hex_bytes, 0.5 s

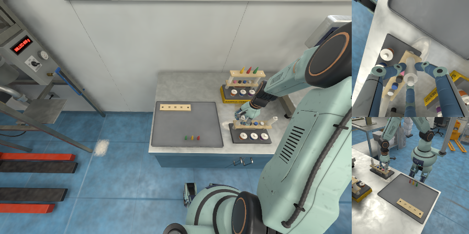R 395 653 376, -1 100 0, 1 0 100, 21, tips 0 -18 146, 16 10 146, -16 9 146. Base. Camera 782, 0 86 52, 100 0 0

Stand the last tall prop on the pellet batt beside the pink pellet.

805802758800800800C8B80076082E8B086D843750861842800800800
